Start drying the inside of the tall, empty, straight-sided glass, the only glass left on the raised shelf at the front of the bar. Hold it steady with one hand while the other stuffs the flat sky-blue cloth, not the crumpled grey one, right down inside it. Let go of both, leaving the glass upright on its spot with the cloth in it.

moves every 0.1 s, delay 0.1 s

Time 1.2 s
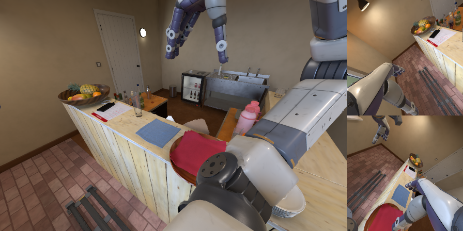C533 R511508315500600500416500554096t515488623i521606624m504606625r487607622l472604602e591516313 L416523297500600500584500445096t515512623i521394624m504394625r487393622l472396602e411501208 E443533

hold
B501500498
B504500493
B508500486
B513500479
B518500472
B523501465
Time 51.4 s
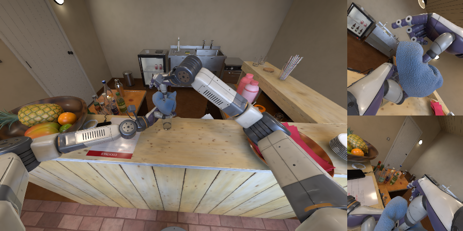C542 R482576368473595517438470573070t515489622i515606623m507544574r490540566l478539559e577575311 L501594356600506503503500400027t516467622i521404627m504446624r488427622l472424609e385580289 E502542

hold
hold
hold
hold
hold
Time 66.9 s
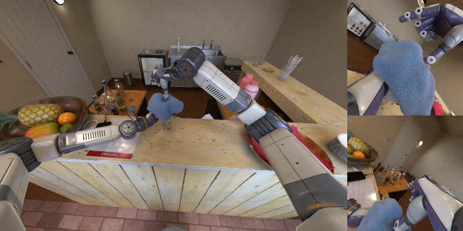C542 R483570367474595517438470572068t516491622i515606623m507544574r490540566l478539559e577572312 L501595356600507503503500400027t516467622i521404627m504446624r488427622l472423609e385580289 E502542

hold
hold
hold
hold
Rt499500500
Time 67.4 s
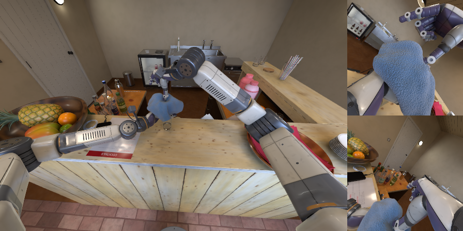C542 R483570367474595517438470572068t516491622i515606623m507544574r490540566l478539559e577572312 L501595356600507503503500400027t516467622i521404627m504446624r488427622l472423609e385580289 E502542

hold
hold
Rt499498501
Rt499497501
hold
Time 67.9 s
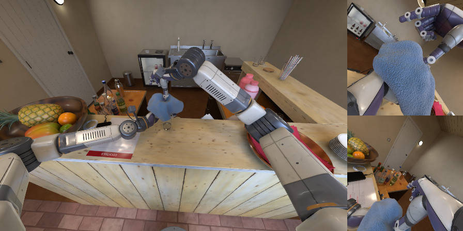C542 R483570366474595517438470572069t516490622i515606623m507544574r490540566l478539559e577572312 L501595356600507503503500400027t516467622i521404627m504446624r488427622l472423609e385580289 E502542

hold
hold
hold
hold
hold
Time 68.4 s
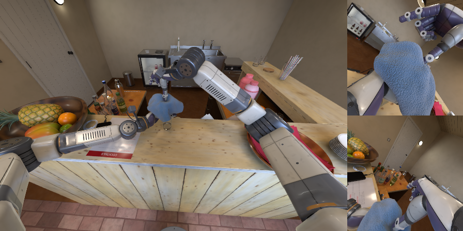C542 R483570367474595517438470572072t515488623i515606623m507544574r490540566l478539559e577572312 L501595356600507503503500400027t516467622i521404627m504446624r488427622l472423609e385580289 E502542

hold
hold
hold
hold
hold
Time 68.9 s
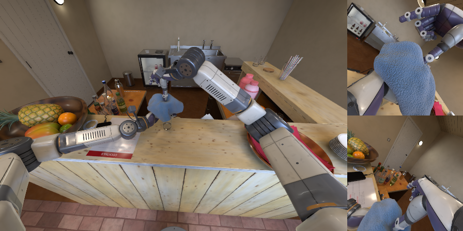C542 R483570366474595517438470572072t515488623i515606623m507544574r490540566l478539559e577572312 L501595356600507503503500400027t516467622i521404627m504446624r488427622l472423609e385580289 E502542

hold
hold
hold
hold
hold
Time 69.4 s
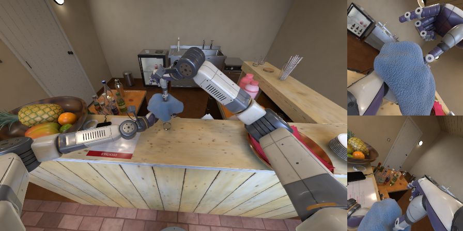C542 R483570367474595517438470572072t515488623i515606623m507544574r490540566l478539559e577572312 L501595356600507503503500400027t516467622i521404627m504446624r488427622l472423609e385580289 E502542

hold
hold
hold
hold
hold
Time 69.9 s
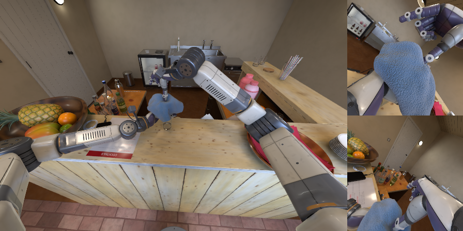C542 R483570367474595517438470572072t515488623i515606623m507544574r490540566l478539559e577572312 L501595356600507503503500400027t516467622i521404627m504446624r488427622l472423609e385580289 E502542

hold
hold
hold
hold
hold
